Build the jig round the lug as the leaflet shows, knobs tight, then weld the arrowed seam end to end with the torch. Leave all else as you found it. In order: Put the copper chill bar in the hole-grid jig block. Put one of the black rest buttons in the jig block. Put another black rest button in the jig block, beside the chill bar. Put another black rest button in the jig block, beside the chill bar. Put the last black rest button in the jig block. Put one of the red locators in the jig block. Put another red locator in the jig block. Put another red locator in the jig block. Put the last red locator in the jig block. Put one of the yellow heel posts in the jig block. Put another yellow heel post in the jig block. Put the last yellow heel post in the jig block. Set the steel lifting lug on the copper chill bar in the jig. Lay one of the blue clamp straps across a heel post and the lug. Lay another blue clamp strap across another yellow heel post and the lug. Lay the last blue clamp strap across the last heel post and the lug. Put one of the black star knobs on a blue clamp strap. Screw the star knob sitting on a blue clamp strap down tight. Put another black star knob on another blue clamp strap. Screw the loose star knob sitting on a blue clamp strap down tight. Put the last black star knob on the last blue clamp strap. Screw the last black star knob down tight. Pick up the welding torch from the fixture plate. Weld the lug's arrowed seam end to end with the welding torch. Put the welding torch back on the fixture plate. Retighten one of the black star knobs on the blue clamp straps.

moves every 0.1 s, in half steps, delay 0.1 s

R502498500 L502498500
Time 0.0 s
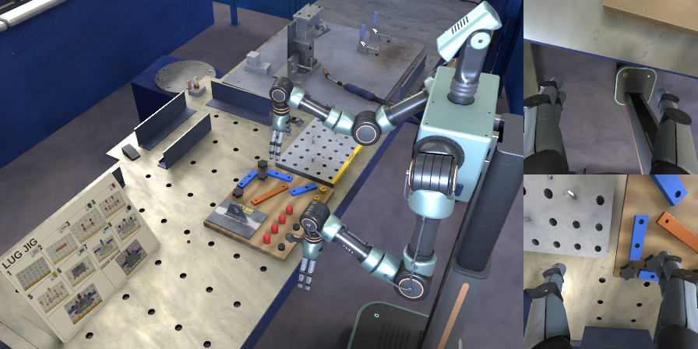C542 R507792613500600500463500407126t500425646i512574647m488574647e580759592 L528822494500600500538500593126t500575645i512426647m488426647e595787458

R504492501 L502492500
R504478501e498480502 L502478500e498482502
R502462500e500462502 L502462500e500464502
R502454500e500452502 L502456500e500454502
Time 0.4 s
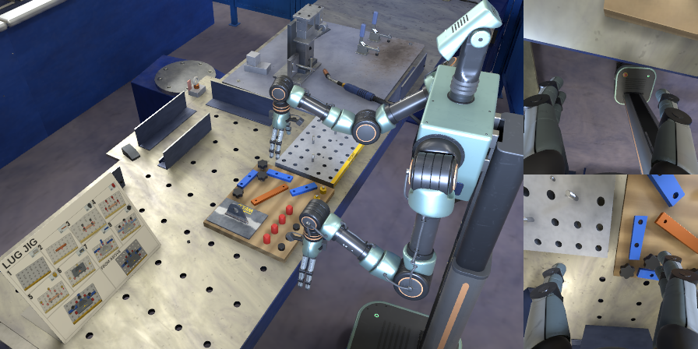C542 R507788613500600500463500407126t500425646i512574647m488574647e580756592 L528817494500600500538500592126t500575645i512426647m488426647e595784458

R504462499e500458502 L504462499e502458502
R504476499e500472502 L504474501e500474502
hold
L502498500
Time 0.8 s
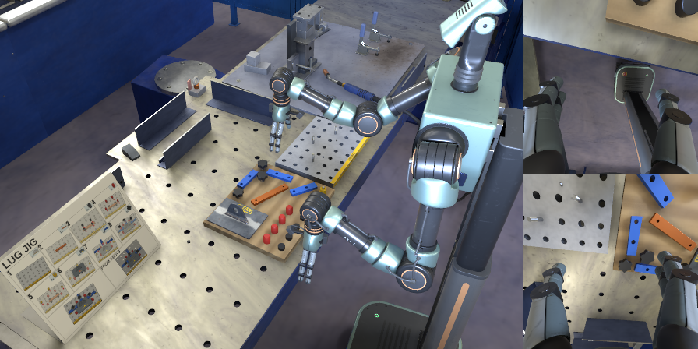C542 R508783613500600500463500407126t500425646i512574647m488574647e580750592 L529812494500600500538500592126t500575645i512426647m488426647e595778458

hold
hold
R504496501
L501494504504506501500t500492500i500509500m500509500
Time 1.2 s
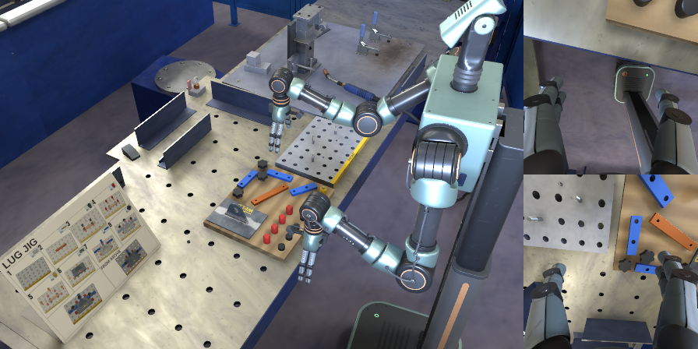C542 R507783613500600500463500407126t500425646i512574647m488574647e580750592 L528812494500600500538500592126t500575645i512426647m488426647e595778458

L500488512507518504500t500488500i500512500m500512500
L495478524513534505500t500489500i500511500m500511500
L493472533521550506500t500491499i500511499m500511499
L492468541528562512500t500493500i500511500m500511500
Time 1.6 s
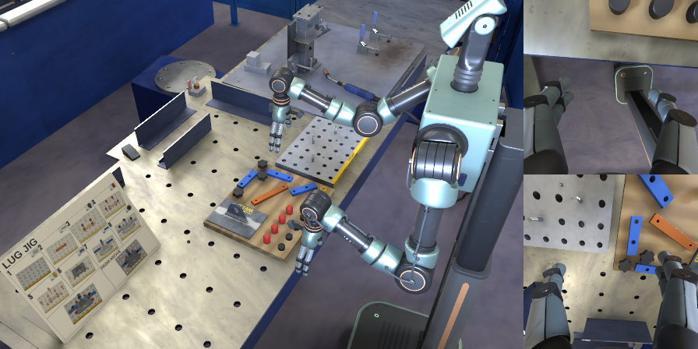C542 R508783613500600500463500407126t500425646i512574647m488574647e580750592 L527809499499599510558493581106t500563646i512439647m488439647e593777456

L493466547533570517500t500494500i500511500m500511500
L494464552535572519500t500494500i500512500m500512500
L495460554536572524500t500493500i500512500m500512500
L497460556537572528500t500493500i500512500m500512500
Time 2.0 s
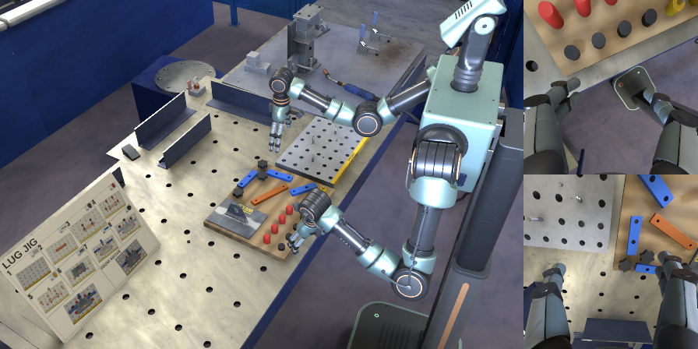C542 R507783613500600500463500407126t500425646i512574647m488574647e580750592 L525801510497594535592488539084t500555646i512453647m488453647e589775448

L499462555540570533500t500492500i500511500m500511500
L500460553542566537500t500491500i500505500m500505500
L498456549543560541500t500491500i500504500m500504500
L499454545544556546500t500491500
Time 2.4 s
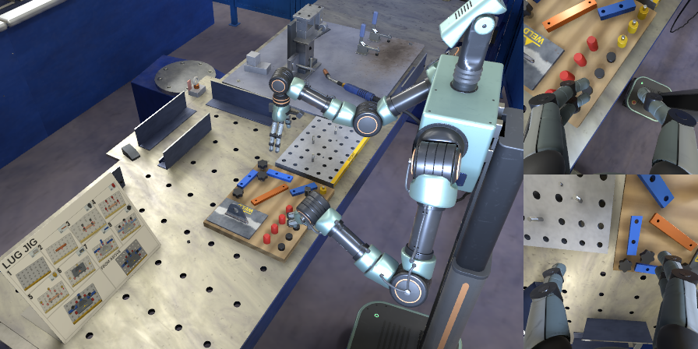C542 R507783613500600500463500407126t500425646i512574647m488574647e580750592 L525793522498579562599509490066t500545646i512462647m488462647e587771441

L496454542545552550500t500502500i500501500m500501500
L493452535544546554500t500495499i500507499m500507499
L487448532545540560500t500497500i500501500m500501500
L481442523546532566500t500493499i500504499m500504499
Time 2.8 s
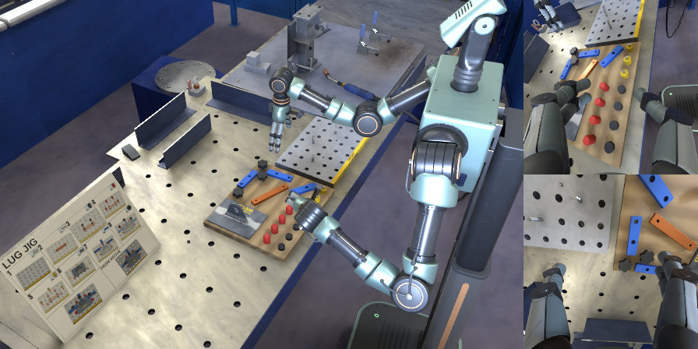C542 R507783613500600500463500407126t500425646i512574647m488574647e580750592 L523782530498554584580552469057t500540645i512467646m488467646e586767434

L475436515545522570500t500485498i500509499m500509499
L467436504541512571500t500498500i500498500m500498500
L456436495536502575500
L448436485532492574500t500506501
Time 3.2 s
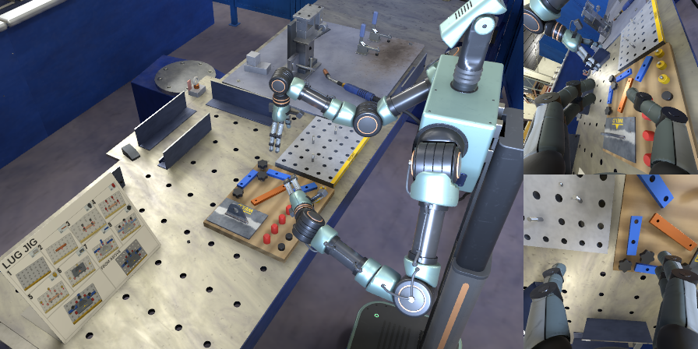C542 R507783613500600500463500407126t500425646i512574647m488574647e580750592 L515768532488522597539591484049t500534645i512467646m488467646e585763428

L444442476525484566500
L446454473517478558500
L456470475509478545500
L471482482504484529500
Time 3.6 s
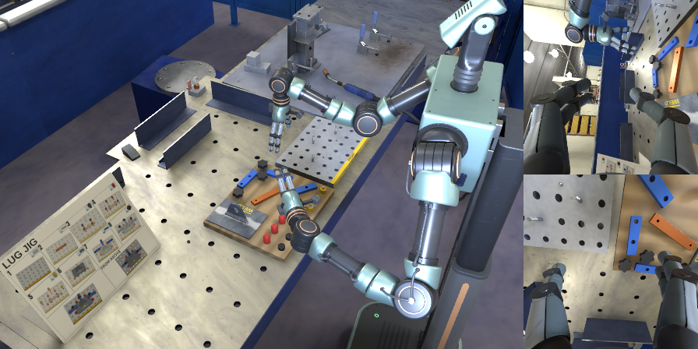C542 R507783613500600500463500407126t500425646i512574647m488574647e580750592 L503758527471501596500600499055t500537645i512465646m488465646e585759424

L487490491
hold
hold
hold
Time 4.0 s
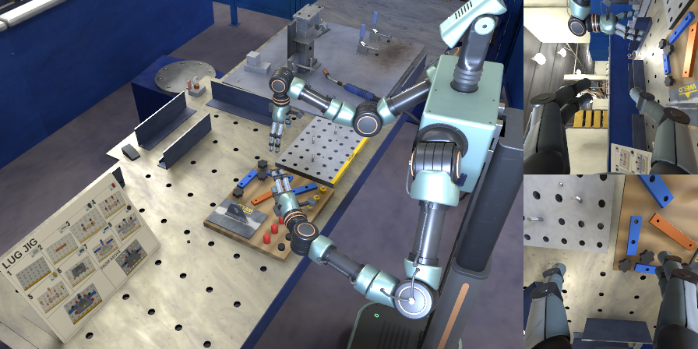C542 R507783613500600500463500407126t500425646i512574647m488574647e580750592 L501757526468498595495600500055t500537645i512465646m488465646e584759424

hold
hold
L508496502
L510494502
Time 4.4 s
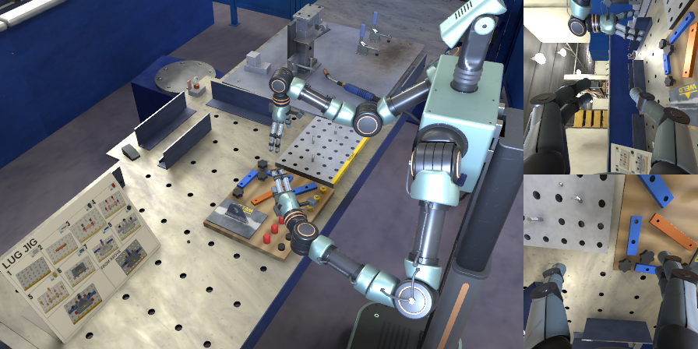C542 R507783613500600500463500407126t500425646i512574647m488574647e580750592 L501757526468498595495600500055t500537645i512465646m488465646e584759424

hold
hold
hold
B499503503
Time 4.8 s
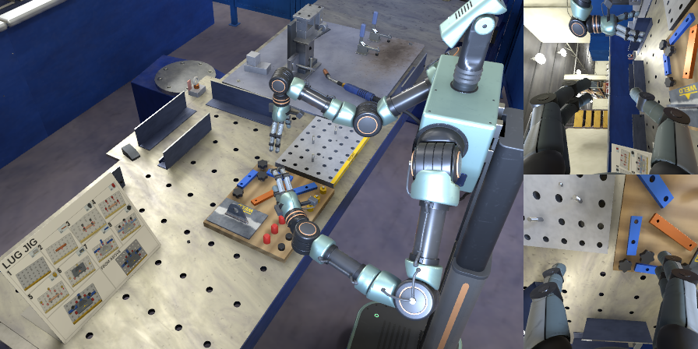C542 R507783613500600500463500407126t500425646i512574647m488574647e580750592 L501757526468498595495600500055t500537645i512465646m488465646e585759423

B494511511
B488523523
L504498489 B481534534
B476544544
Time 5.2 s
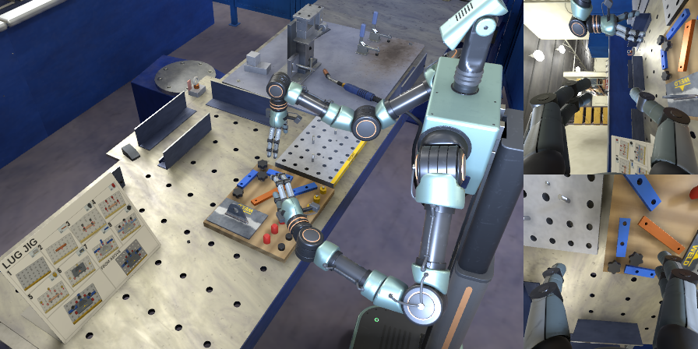C542 R503783598500600499468499405126t500425646i512574647m488574647e577750579 L502757511462499593495600499055t500537645i512465646m488465646e592758411

B471552551
B469556555
B468556556
B468555556
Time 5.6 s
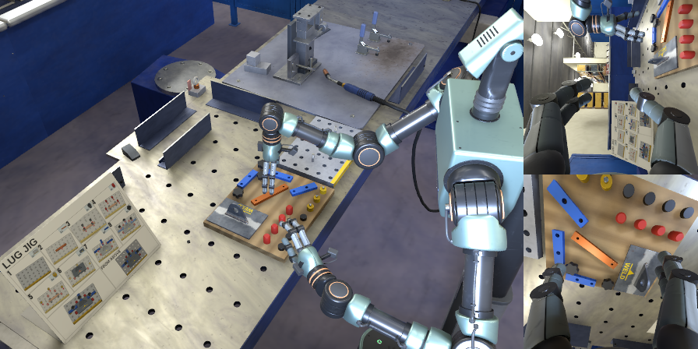C542 R498782547501600500483500401126t500425646i512574647m488574647e573750544 L511757461449498586495600499055t500537645i512465646m488465646e614758380

B471550552
B476543544
B481534536
B488522523
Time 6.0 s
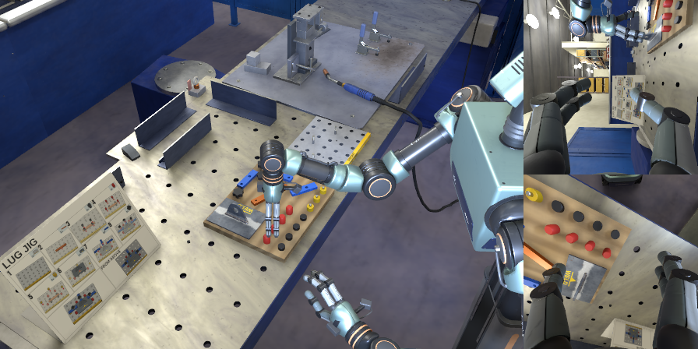C542 R500782508500600501497501400126t500425646i512574647m488574647e574750515 L524757424438498578495600499055t500537645i512465646m488465646e636759358

B494511512
hold
hold
hold
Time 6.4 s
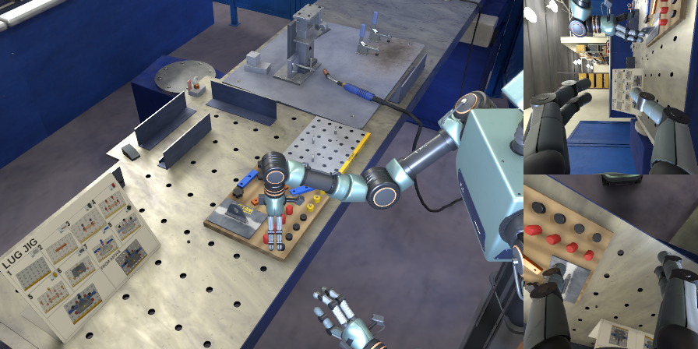C542 R500783504500600500499500400126t500425646i512574647m488574647e575750510 L525757420436498577495600498055t500537645i512465646m488465646e640759355

hold
hold
hold
hold
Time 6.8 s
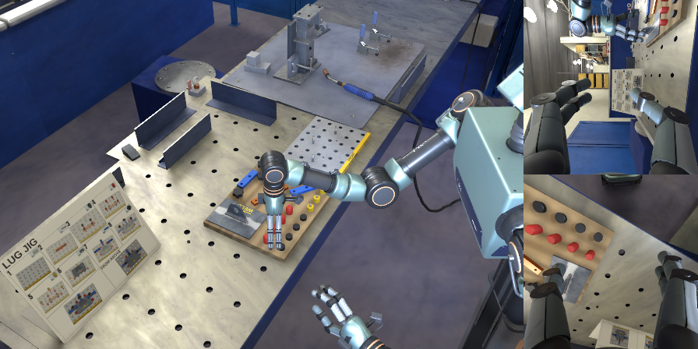C542 R500782503500600500499500400126t500425646i512574647m488574647e575750510 L526757419436498577495600498055t500537645i512465646m488465646e640759354

hold
hold
hold
hold
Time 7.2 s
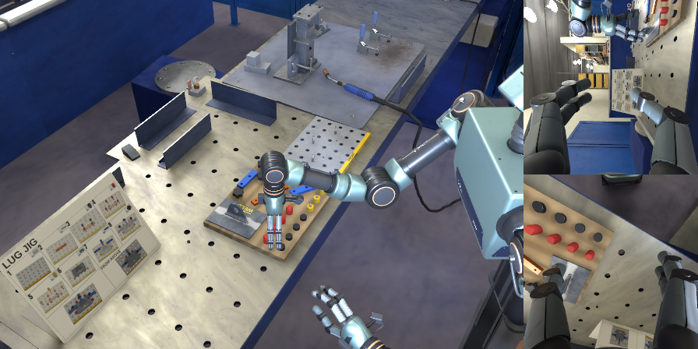C542 R500783504500600500499500400126t500425646i512574647m488574647e575750510 L525757420436498577495600498055t500537645i512465646m488465646e640759354

hold
hold
hold
hold
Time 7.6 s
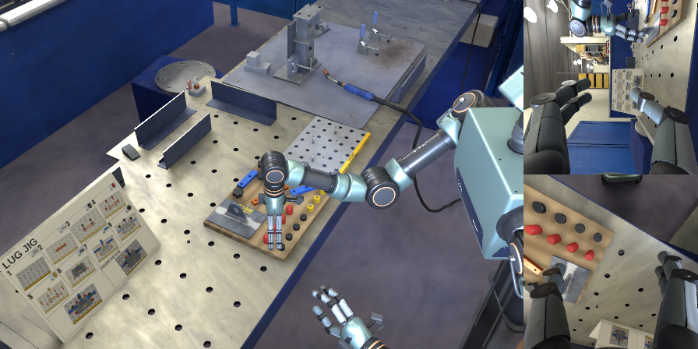C542 R500783503500600500499500400126t500425646i512574647m488574647e575750510 L526757420436498577495600498055t500537645i512465646m488465646e640759354

hold
hold
hold
R505496503
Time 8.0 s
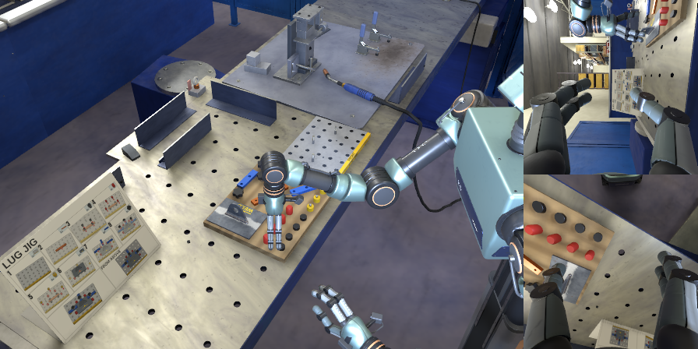C542 R500783503500600500499500400126t500425646i512574647m488574647e575750510 L526757420436498577495600498055t500537645i512465646m488465646e640759354

hold
hold
hold
R504490521488520518500t500508500i500492500m500492500
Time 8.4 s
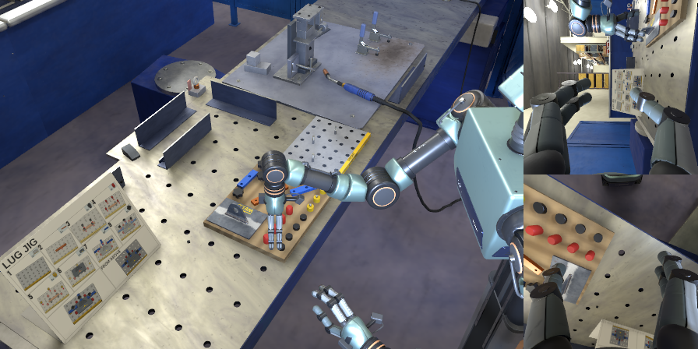C542 R500782503500600500499500400126t500425646i512574647m488574647e575750510 L526757420436498577495600498055t500537645i512465646m488465646e640759354

R504484544481542533500t500512500i500488500m500488500
R504486572488568528500t500511500i500489500m500489500
R499488587497588514500t500509499i500490499m500490499
R495492595499600504500t500507500i500489500m500489500
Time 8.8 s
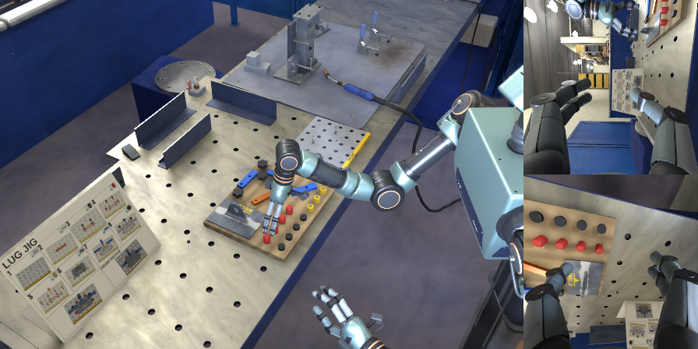C542 R500780516481598498456490411106t500438646i512561647m488561647e581759518 L526757420436498577495600498055t500537645i512465646m488465646e640759354

R493496598496604499500t500506500i500489500m500489500
R492498602484606499500t500506500i500488500m500488500
R494498603472604496500t500507500i500489500m500489500
R497498606469604492500t500507500i500489500m500489500
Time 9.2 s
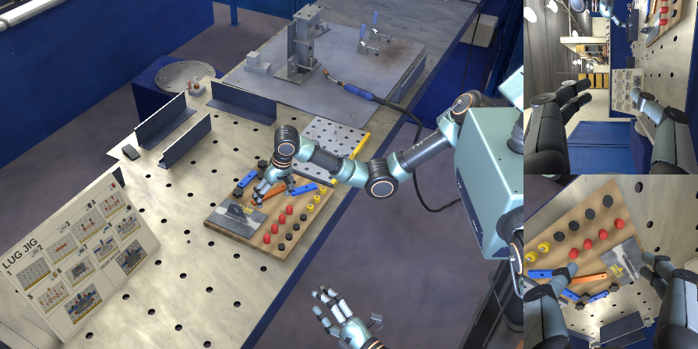C542 R498779536483599501407485466084t500445646i512547647m488547647e579757534 L525757420436498577495600498055t500537645i512465646m488465646e640759354

R497500606474604487500t500508500i500488500m500488500
R494508603483604484500t500508500i500488500m500488500
R493520598491604484500t500509500i500488500m500488500
R492546592497600485500t500509500i500488500m500488500
